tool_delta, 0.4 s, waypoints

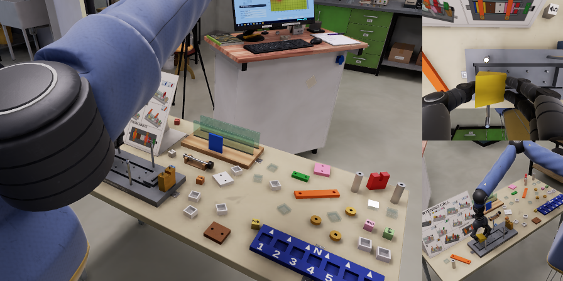R -363 622 967, 2 100 -2, 82 -2 -57, 50, tips 0 -39 176, 15 34 178, -15 34 178. Base. Camera 727, 1 53 85, 100 -2 0

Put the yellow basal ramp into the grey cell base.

R498490538501501493485t500513497i500491498m500491498
